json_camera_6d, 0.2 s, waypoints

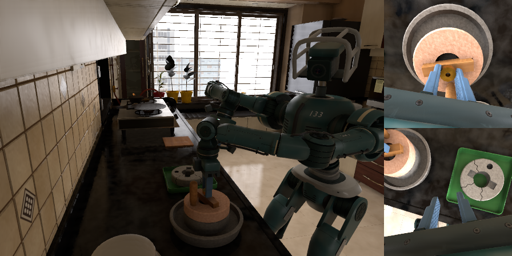R 88 72 1050, -34 94 -1, -63 -22 74, 34. L 49 202 831, -1 96 28, 20 27 -94, 27. Base. Camera 552, 1 -96 -28
{"right": {"position": [0.088, 0.072, 1.050], "rotation": [-0.696, -0.257, -0.670, -0.632, -0.224, 0.742], "gripper": 0.034}, "left": {"position": [0.049, 0.202, 0.831], "rotation": [0.979, -0.051, 0.196, 0.202, 0.273, -0.941], "gripper": 0.027}, "base": [0.000, 0.000, 0.000]}

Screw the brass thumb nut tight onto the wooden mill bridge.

{"right": {"position": [0.088, 0.072, 1.050], "rotation": [-0.696, -0.257, -0.670, -0.632, -0.224, 0.742], "gripper": 0.034}, "left": {"position": [0.049, 0.202, 0.831], "rotation": [0.979, -0.051, 0.195, 0.202, 0.273, -0.941], "gripper": 0.042}, "base": [0.000, 0.000, 0.000]}
